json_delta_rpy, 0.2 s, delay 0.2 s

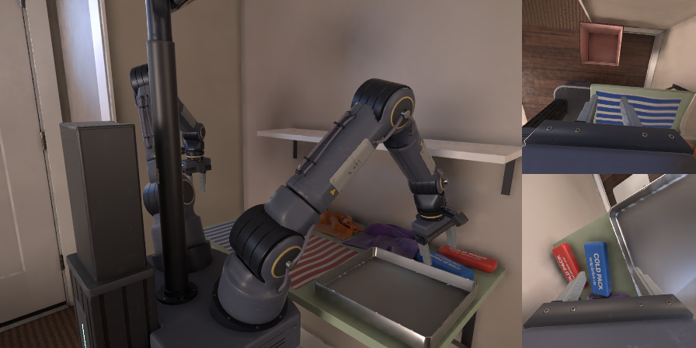R 601 -313 78, 34 -11 -93, -89 28 -36, 86. L 300 473 150, 0 0 -100, 100 0 0, 41. Base. Camera -321 -630 489, 64 74 -22, 76 -65 -1

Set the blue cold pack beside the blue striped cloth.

{"right": {"position": {"x": 21.1, "y": -0.5, "z": -8.1}, "rotation": {"roll": 1.6, "pitch": 4.8, "yaw": 0.0}, "grip": 0.72}}
